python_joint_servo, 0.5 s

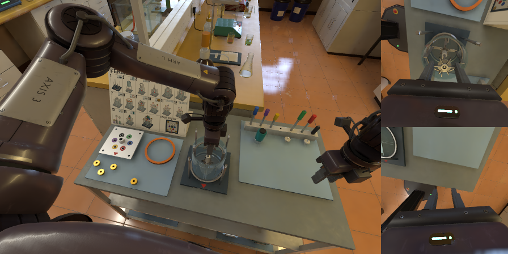R joints 120 59 -124 115 -76 10 122, 431 -280 272, 0 0 -100, 36 -93 0, 34. L joints 104 15 -121 91 -63 13 85, 493 58 200, 0 0 -100, 99 17 0, 51. Torso joints 824. Base. Camera 129 21 750, 60 19 -78, 29 -96 0
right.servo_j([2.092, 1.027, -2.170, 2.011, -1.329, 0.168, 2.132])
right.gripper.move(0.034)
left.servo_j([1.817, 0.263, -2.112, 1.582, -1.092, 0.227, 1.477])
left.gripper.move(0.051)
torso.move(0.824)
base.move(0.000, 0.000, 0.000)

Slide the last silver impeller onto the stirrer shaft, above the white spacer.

right.servo_j([2.093, 1.028, -2.169, 2.012, -1.330, 0.169, 2.132])
left.servo_j([1.702, 0.229, -2.159, 1.506, -1.020, 0.156, 1.450])
left.gripper.move(0.041)
